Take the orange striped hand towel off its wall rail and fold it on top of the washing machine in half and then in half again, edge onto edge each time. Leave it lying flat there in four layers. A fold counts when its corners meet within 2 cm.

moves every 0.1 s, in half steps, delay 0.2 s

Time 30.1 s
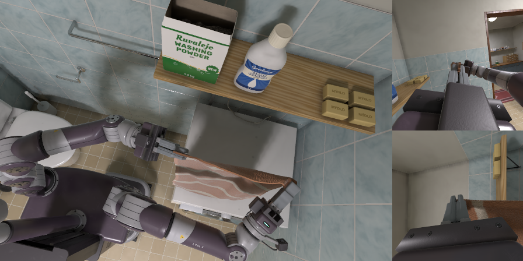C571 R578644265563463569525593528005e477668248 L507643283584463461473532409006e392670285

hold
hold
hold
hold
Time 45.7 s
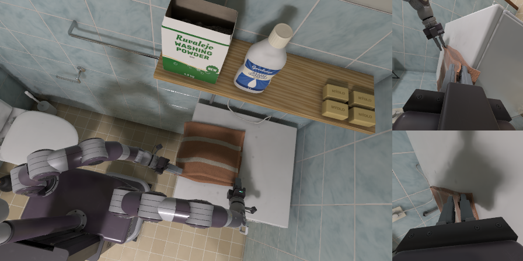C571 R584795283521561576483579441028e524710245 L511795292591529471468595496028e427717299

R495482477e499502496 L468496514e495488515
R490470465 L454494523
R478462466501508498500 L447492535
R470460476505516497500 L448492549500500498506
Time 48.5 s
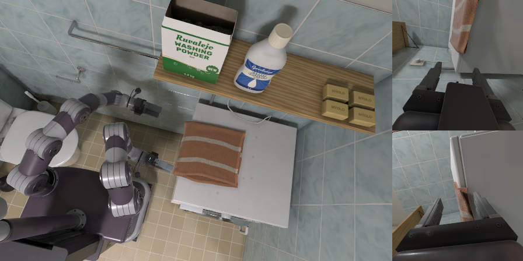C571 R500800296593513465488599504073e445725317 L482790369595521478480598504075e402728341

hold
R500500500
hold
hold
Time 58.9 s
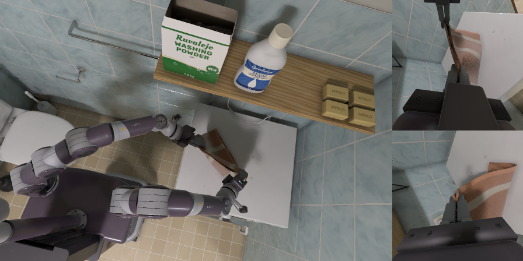C571 R580740285551559562462581455008e489672253 L533739310582553476443580480009e422696300

R506434464491476506500 L484434422492494527500
R502438463491478506500 L482438424492492527500
R500442463491480504500 L481444426491492525500
R498454466493484504500 L483454434492494520500
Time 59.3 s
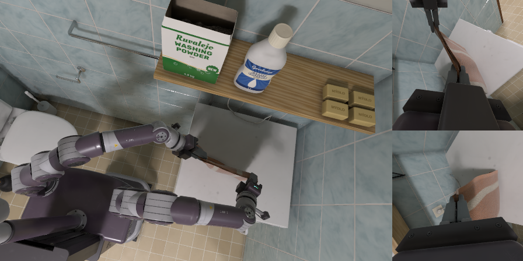C571 R582728278538565565467576444008e493674250 L531727295573564477432568473009e421691291

R495464470495488503500 L483466444493496516500
R495476477498492500500 L486478458494498510500
R494484485 L487484470497498505500
R496492491500498500500 L489490480497500503500
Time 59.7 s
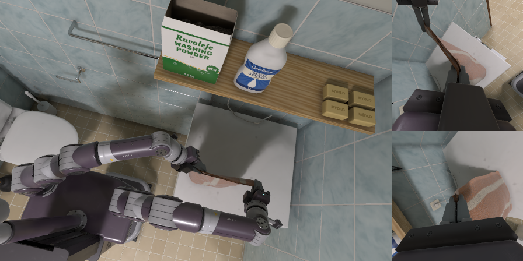C571 R581719270530569565470572437008e496676247 L528719282566572477426558467009e423692286

R497496495 L491494490
L495498495498500500500
hold
R499498504
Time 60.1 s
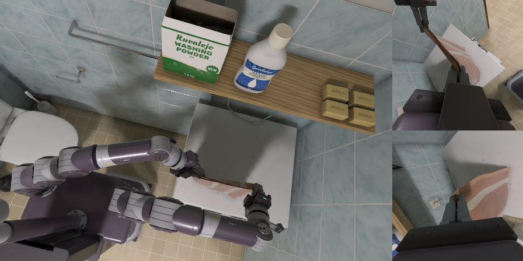C571 R581719269530570565470572437008e496676246 L528718280565572477425557466009e423691284

hold
hold
hold
hold
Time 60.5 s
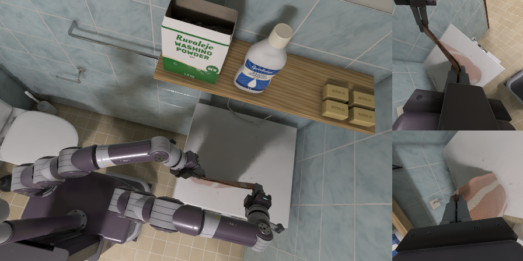C571 R581718269530570565470572437008e496676246 L528718280565572477425557466009e423691284

hold
hold
hold
hold
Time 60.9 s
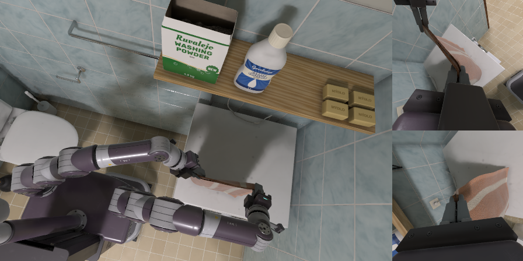C571 R581718269530570565470572437008e496676246 L528718280565572477425557466009e423691284

hold
hold
hold
hold
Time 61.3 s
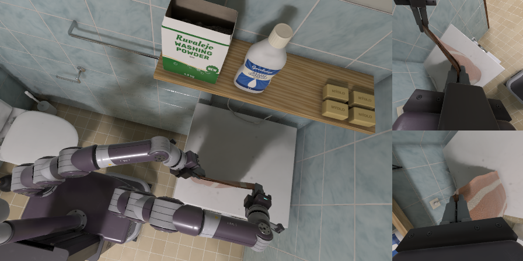C571 R581718269530570565470572437008e496676246 L528718280565572477425557466009e423691284

hold
hold
hold
hold
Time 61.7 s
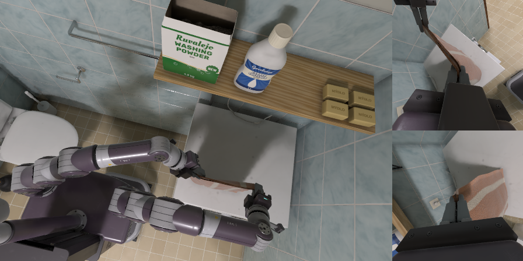C571 R581718269530570565470572437008e496676246 L528718280565572477425557466009e423691284

hold
hold
hold
hold
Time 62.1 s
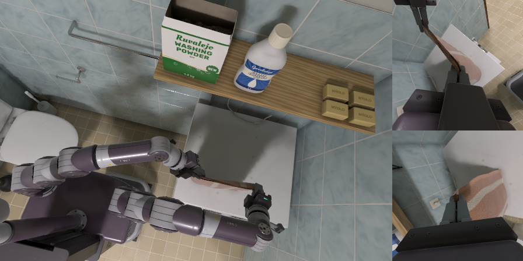C571 R581718269530570565470572437008e496676246 L528718280565572477425557466009e423691284

hold
hold
hold
hold
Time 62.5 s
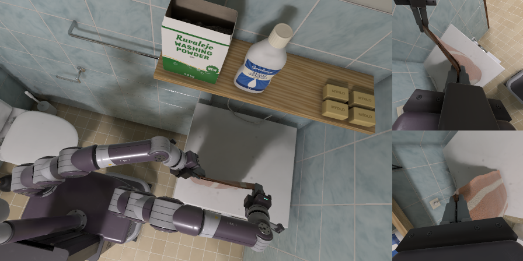C571 R581718269530570565470572437008e496676246 L528718280565572477425557466009e423691284

hold
hold
hold
hold
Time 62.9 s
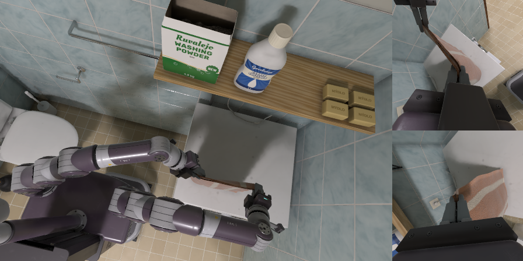C571 R581718269530570565470572437008e496676246 L528718280565572477425557466009e423691284

hold
hold
hold
hold
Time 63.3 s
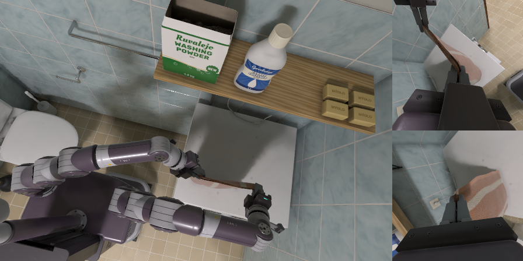C571 R581718269530570565470572437008e496676246 L528718280565572477425557466009e423691284

hold
hold
hold
hold
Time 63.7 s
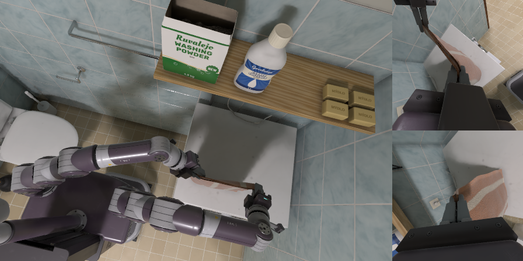C571 R581718269530570565470572437008e496676246 L528718280565572477425557466009e423691284

hold
hold
hold
hold
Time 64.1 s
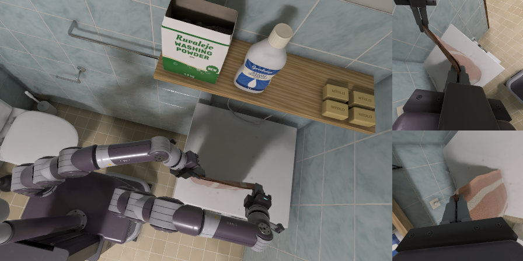C571 R581718269530570565470572437008e496676246 L528718280565572477425557466009e423691284

hold
R500502508 L497504505
R501506512 L498510509
R502510518500502498500 L498518517498498500500
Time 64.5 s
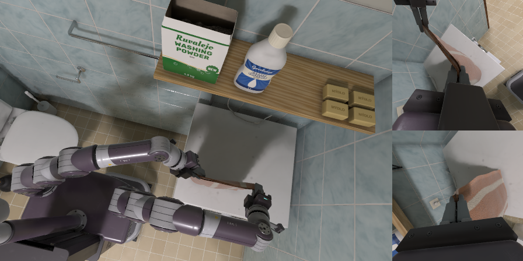C571 R581719269530570565470572437008e496676246 L528719280565572477425557466009e423692284

R504516526500504498500 L499524523496498501500
R504520534502506500500 L501530533496496501500
R507522539502506500500 L505532540496496501500
R511522547500504500500 L509530545496496501500
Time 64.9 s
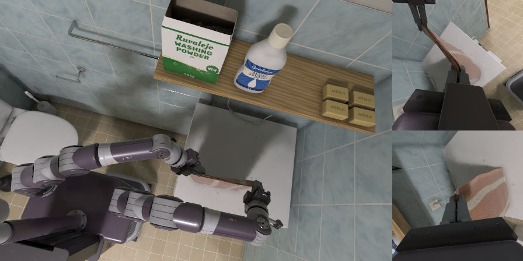C571 R582722273532570564469572438008e496676248 L529723284565572477426556463009e423692286

R513522555 L510526551498494500500
R514522560498502500500 L513520556498492499500
R515520562 L514516560500492498500
R515522564 L515518562499492496500e526542531
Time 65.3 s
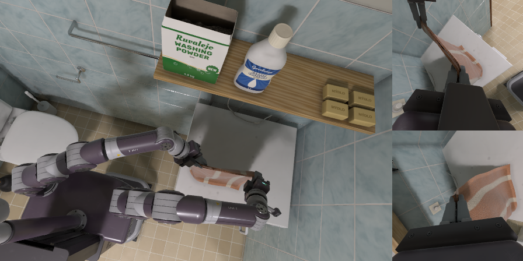C571 R586728286532571563467571437008e498677253 L532729296566572479427555458009e427698291

R517526562500500500500 L515522564499492494500e520540532
R516532560498500500500 L515528564498490490500
R514540558 L515534564497490488500
R510548551498502500500 L514544558497490488500
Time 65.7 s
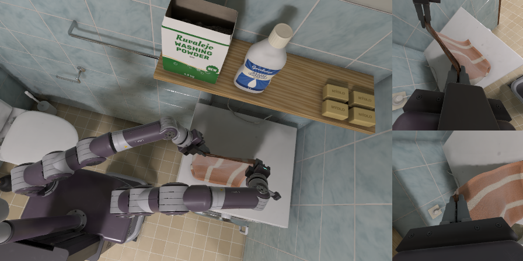C571 R590734300532572562467570437008e503680258 L536735309571569483433557453009e430705298

R508558543 L513556555498492490500
R508568535498500500500 L509566547
R504576528498500500500 L507576539499500496500
R503580520498500500500 L506582534
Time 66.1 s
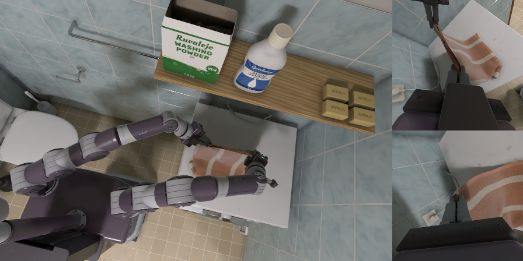C571 R592746308531573561466569436008e508685263 L539745319574565485437559450009e431711303

R501580512 L502584524500502498500
R497578497501500498500 L498582509498500499500
R493574481505502497500 L496578491496496499500
R489570463509502494500 L489576472492494502500
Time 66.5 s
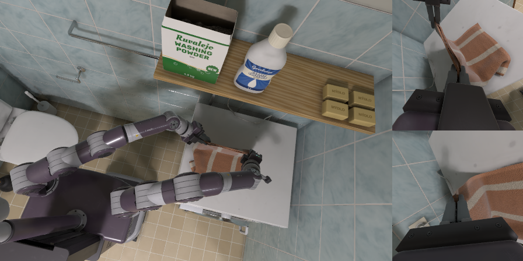C571 R593766311531573561466569436008e513691265 L541765324575564483437559449009e433720306

R487568454511500493500 L487572460490494502500
R489560453511500493500 L486564458492494502500
R491550461509500494500 L487554464492494502500
R492536473505500497500 L490538474
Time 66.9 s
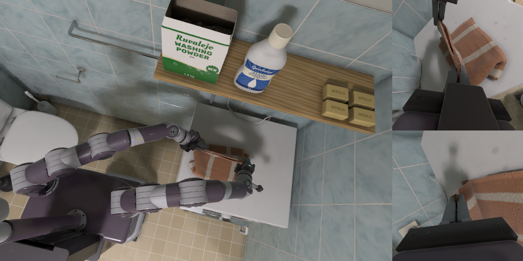C571 R591779303534567566469574441008e518697260 L539779316574564482438555444009e434720303

R494520483503500497500 L492524483496498501500
R496508491 L494508491
hold
hold
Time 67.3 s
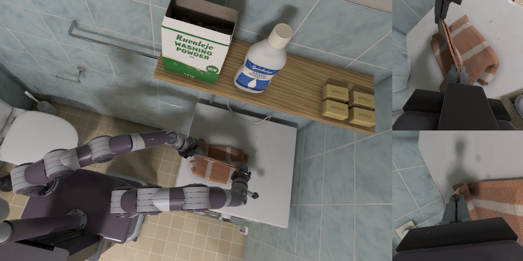C571 R590785299535564568470577443008e520700258 L538785313574565482439553441009e434720302

hold
hold
hold
R496496499
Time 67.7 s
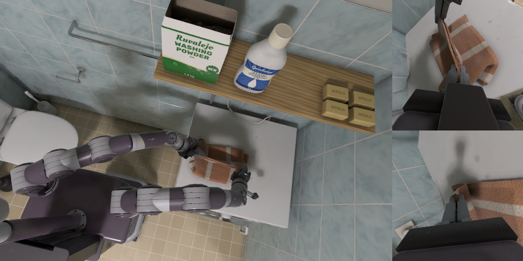C571 R590785299535565568470576443008e520700258 L538785313574565482439553441009e434720302

hold
hold
hold
hold
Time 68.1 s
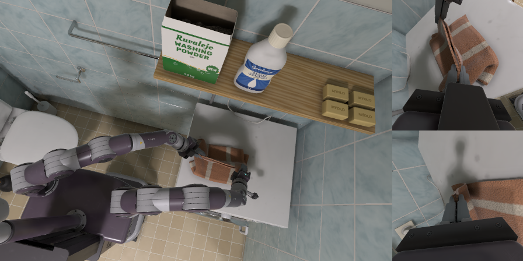C571 R590785299535565568470576443008e519700258 L538785313574565482439553441009e434720302

hold
R498488500 L496488499
R499474502498500500500 L496476499502502501500
R499454502497500503500 L496456499507504503500
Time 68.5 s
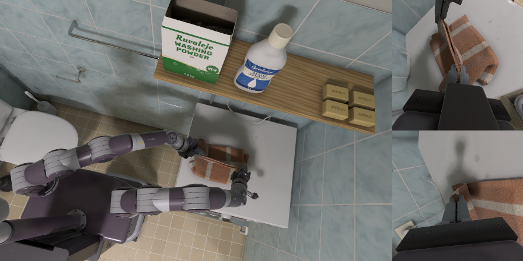C571 R590785299535565568470576443008e519699258 L538784313574565482439553441009e434720302

R497438505495500503500 L493438497509506504500
R497422507495500503500 L494420499511508504500
R497408507493500504500 L494410499514508505500
R497404503493500504500 L493406496514510505500
